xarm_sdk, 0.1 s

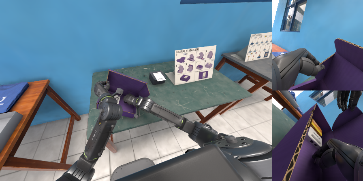R 521 -57 827, 48 17 -86, 60 65 46, 0, tips 12 38 100, 20 42 105, 3 40 105, -10 43 103, -23 44 92. L 530 35 1029, 86 -32 -40, -48 -78 -40, 0, tips 23 -36 103, 16 -45 106, 3 -43 104, -10 -37 100, -22 -38 91. Base. Camera 129 -23 1374, 65 -18 -74, -27 -96 0
right.set_servo_cartesian([520.8, -56.9, 827.4, 151.7, 11.7, 130.8])
right.set_gripper_position(0)
right.move_thumb(11.8, 37.6, 100.5)
right.move_index(19.5, 41.6, 105.4)
right.move_middle(3.3, 40.1, 104.8)
right.move_ring(-10.1, 42.6, 102.6)
right.move_little(-23.4, 43.8, 91.6)
left.set_servo_cartesian([530.5, 35.3, 1029.2, -134.9, -55.4, -71.1])
left.set_gripper_position(0)
left.move_thumb(22.7, -35.9, 103.0)
left.move_index(15.6, -45.4, 106.3)
left.move_middle(2.6, -42.7, 104.4)
left.move_ring(-9.6, -36.5, 100.1)
left.move_little(-22.3, -38.4, 90.8)
base.move(0.0, 0.0, 0.0)

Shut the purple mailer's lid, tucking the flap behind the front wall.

right.set_servo_cartesian([520.0, -59.5, 830.3, 148.6, 9.6, 130.2])
right.move_thumb(9.1, 35.2, 100.1)
right.move_index(19.2, 40.7, 105.3)
right.move_middle(3.8, 40.7, 104.5)
right.move_ring(-10.1, 43.3, 102.5)
right.move_little(-23.4, 43.3, 91.6)
left.set_servo_cartesian([525.4, 19.9, 1039.0, -131.3, -52.9, -74.1])
left.move_thumb(25.3, -63.7, 85.7)
left.move_index(16.3, -32.2, 100.9)
left.move_middle(4.3, -34.1, 99.8)
left.move_ring(-9.9, -36.9, 100.0)
left.move_little(-22.5, -38.4, 90.8)
base.move(0.1, 0.0, 0.0)
